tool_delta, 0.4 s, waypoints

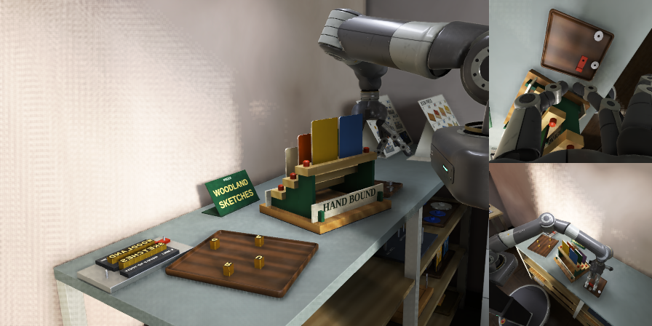R 398 278 1355, -2 100 0, 93 1 -37, 7, tips 0 -16 176, 30 123 159, 0 14 178, -30 124 157. Base. Camera 1297, -1 21 98, 100 5 0

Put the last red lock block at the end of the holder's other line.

R514534592501502540499t500500500i500503497m500500501r500500500 B500500500
